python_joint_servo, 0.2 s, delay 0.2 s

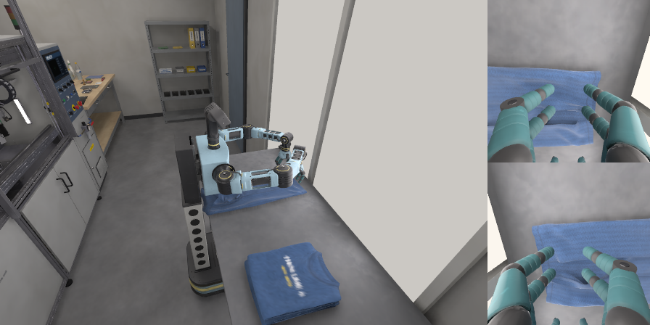R joints 97 18 -99 72 99 -85 -128, 546 -68 914, 0 0 -100, -100 -2 0, 40, tips 19 -28 131, 19 28 131, -19 28 131, -19 -28 131. L joints 84 24 -80 76 -97 96 53, 543 100 913, 0 0 -100, 100 2 0, 41, tips 19 29 131, 19 -28 131, -19 -29 131, -19 28 131. Torso joints 639. Base. Camera -75 -1068 1810, 23 80 -56, 96 -27 1
right.servo_j([1.697, 0.310, -1.736, 1.249, 1.725, -1.489, -2.235])
right.gripper.move(0.040)
right.move_thumb(0.019, -0.028, 0.131)
right.move_index(0.019, 0.028, 0.131)
right.move_middle(-0.019, 0.028, 0.131)
right.move_ring(-0.019, -0.028, 0.131)
left.servo_j([1.466, 0.412, -1.389, 1.332, -1.697, 1.684, 0.925])
left.gripper.move(0.041)
left.move_thumb(0.019, 0.029, 0.131)
left.move_index(0.019, -0.028, 0.131)
left.move_middle(-0.019, -0.029, 0.131)
left.move_ring(-0.019, 0.028, 0.131)
torso.move(0.639)
base.move(0.000, 0.000, 0.000)

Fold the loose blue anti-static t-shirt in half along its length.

right.servo_j([1.657, 0.228, -1.734, 1.048, 1.721, -1.502, -2.346])
right.gripper.move(0.039)
left.servo_j([1.466, 0.313, -1.405, 1.143, -1.710, 1.659, 0.820])
